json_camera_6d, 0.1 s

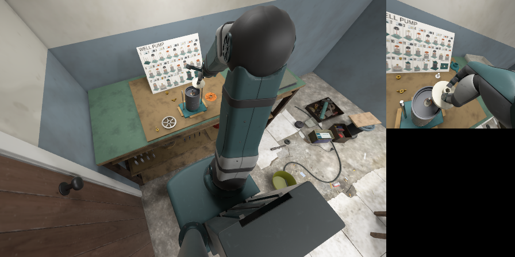R 33 -262 792, -29 40 87, 29 -83 48, 7, tips 15 30 124, 16 60 125, 6 44 65. Base. Head -24 60. Camera 797, 0 -50 -86
{"arm": {"position": [0.033, -0.262, 0.792], "rotation": [-0.912, -0.392, -0.124, 0.290, -0.828, 0.481], "gripper": 0.007, "thumb": [0.015, 0.030, 0.124], "index": [0.016, 0.060, 0.125], "middle": [0.006, 0.044, 0.065]}, "base": [0.000, 0.000, 0.000], "head": [-0.425, 1.042]}

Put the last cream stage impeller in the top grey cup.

{"arm": {"position": [0.001, -0.251, 0.799], "rotation": [-0.927, -0.343, -0.153, 0.231, -0.841, 0.489], "gripper": 0.000, "thumb": [0.016, 0.037, 0.122], "index": [0.016, 0.054, 0.123], "middle": [0.006, 0.044, 0.064]}, "base": [0.000, 0.000, 0.000], "head": [-0.425, 1.041]}
